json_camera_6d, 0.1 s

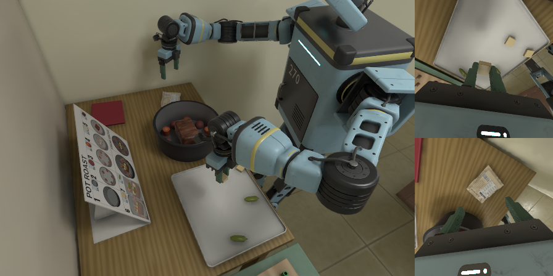R -176 -314 1147, -8 68 73, 48 -61 63, 92. L 49 124 797, 1 74 67, 65 -52 56, 26. Base. Camera 808, 8 -68 -72
{"right": {"position": [-0.176, -0.314, 1.147], "rotation": [-0.875, -0.399, 0.274, 0.477, -0.612, 0.630], "gripper": 0.092}, "left": {"position": [0.049, 0.124, 0.797], "rotation": [-0.762, -0.428, 0.486, 0.648, -0.518, 0.559], "gripper": 0.026}, "base": [0.000, 0.000, 0.000]}

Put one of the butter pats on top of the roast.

{"right": {"position": [-0.176, -0.314, 1.147], "rotation": [-0.875, -0.400, 0.274, 0.477, -0.612, 0.631], "gripper": 0.092}, "left": {"position": [0.024, 0.078, 0.835], "rotation": [-0.697, -0.484, 0.530, 0.717, -0.467, 0.517], "gripper": 0.025}, "base": [0.000, 0.000, 0.000]}
